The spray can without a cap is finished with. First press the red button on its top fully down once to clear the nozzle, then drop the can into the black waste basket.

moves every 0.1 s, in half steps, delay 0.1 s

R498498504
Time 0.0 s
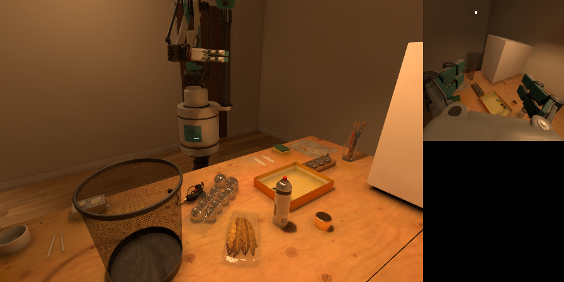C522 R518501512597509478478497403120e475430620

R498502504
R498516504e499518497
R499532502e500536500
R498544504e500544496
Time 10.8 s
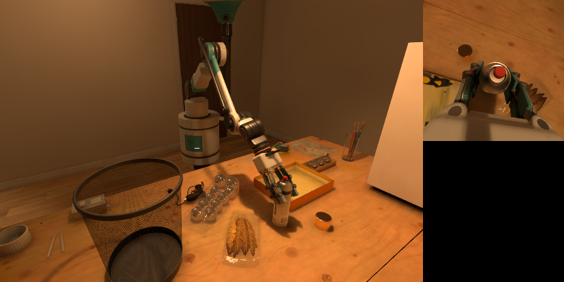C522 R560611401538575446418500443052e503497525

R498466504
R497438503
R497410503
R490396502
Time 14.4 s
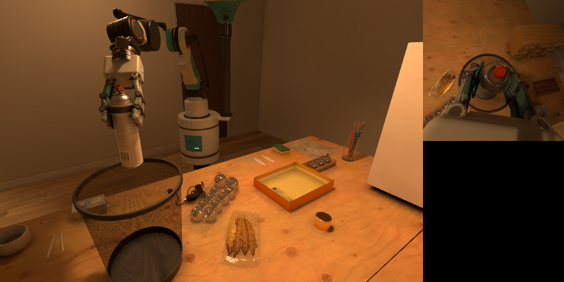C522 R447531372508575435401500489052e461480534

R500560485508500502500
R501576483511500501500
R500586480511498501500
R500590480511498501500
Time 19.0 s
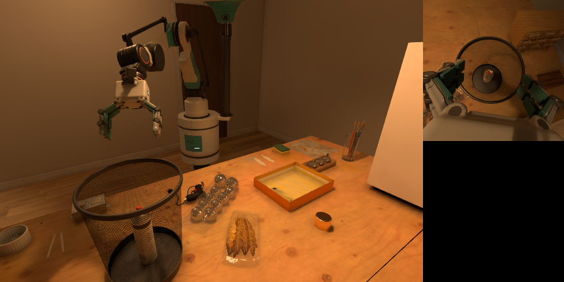C522 R445547383506575434400500491119e461473541

hold
hold
hold
hold
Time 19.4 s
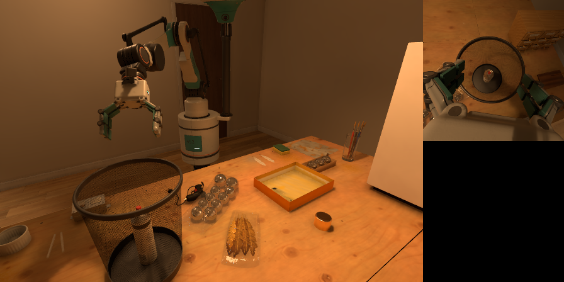C522 R445546383506575434400500491119e461473541

hold
hold
hold
hold
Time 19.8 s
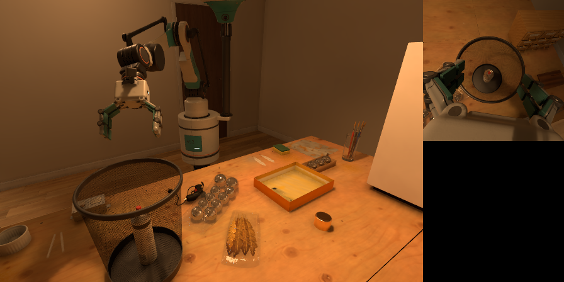C522 R445546383506575434400500491119e461473541

done
